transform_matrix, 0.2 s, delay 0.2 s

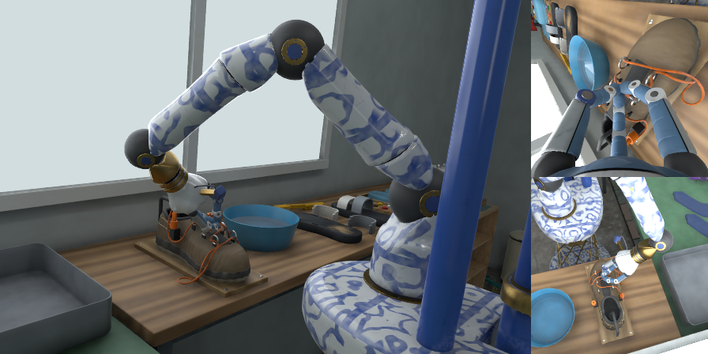R 459 136 122, 3 -73 -68, 26 66 -70, 0, tips 0 -6 147, 9 4 146, -9 4 146. Base. Camera -271 763 431, 67 -72 -20, -71 -69 9
matrix: -0.966 0.255 0.027 0.459 0.155 0.665 -0.731 0.136 -0.205 -0.702 -0.682 0.122; gripper: 0.000; thumb: 0.000 -0.006 0.147; index: 0.009 0.004 0.146; middle: -0.009 0.004 0.146
base: 0.000 0.000 0.000

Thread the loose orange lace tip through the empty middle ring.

matrix: -0.978 0.135 0.160 0.464 0.022 0.824 -0.566 0.145 -0.208 -0.550 -0.809 0.115; thumb: 0.000 0.000 0.144; index: 0.001 0.000 0.142; middle: -0.001 0.000 0.142
